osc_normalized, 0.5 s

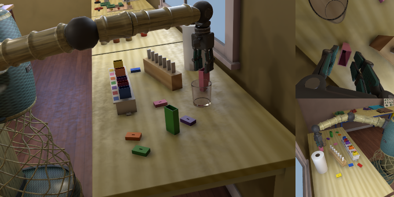R 1009 -151 111, 0 0 -100, -70 71 0, 43. Camera 802 -1383 604, -3 89 -45, 99 -2 -11

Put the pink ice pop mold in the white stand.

[0.006, -0.001, -0.094, 0.000, 0.000, 0.000, 0.23]
